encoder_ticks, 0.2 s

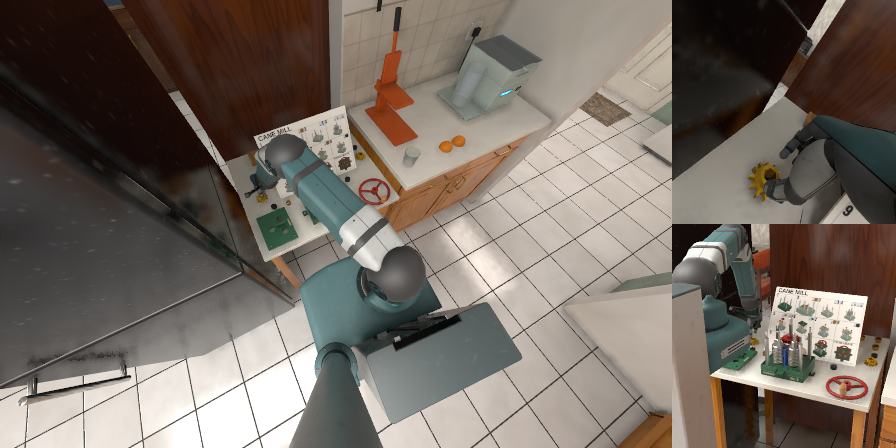R joints -22 73 76 -9 15, 678 278 57, 0 17 -99, 98 18 3, 22, tips 15 20 124, 15 73 125, 7 43 74. Torso joints 858. Base. Camera -2 152 929, 41 -15 -90, -35 -94 0
1795,2884,2910,1945,2218,22,15,20,124,15,73,125,7,43,74,858,0,0,2048

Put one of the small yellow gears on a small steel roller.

1795,2889,2907,1939,2219,23,15,21,124,15,72,125,7,44,73,858,0,0,2048
